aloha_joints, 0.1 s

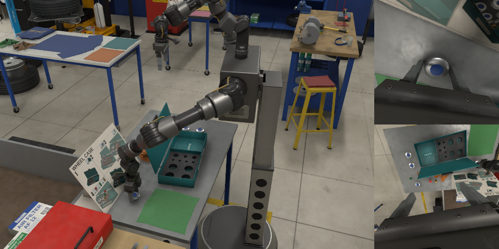R joints 157 -4 -137 97 -26 60 -161, 456 -28 1428, 0 0 -100, 0 100 0, 110. L joints 74 34 -124 66 -45 4 127, 536 389 859, 0 0 -100, 0 -100 0, 65. Torso joints 930. Base. Camera -18 1654 2168, 17 -82 -54, -98 -19 -2
[1.287, 0.602, -2.166, 1.156, -0.786, 0.063, 2.222, 0.59, 2.735, -0.077, -2.386, 1.691, -0.461, 1.052, -2.817, 1.00, 0.930, 0.000, 0.000, 0.000]

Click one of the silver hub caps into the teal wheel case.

[1.288, 0.603, -2.166, 1.159, -0.786, 0.062, 2.222, 0.29, 2.735, -0.076, -2.386, 1.692, -0.461, 1.052, -2.817, 1.00, 0.930, 0.000, 0.000, 0.000]
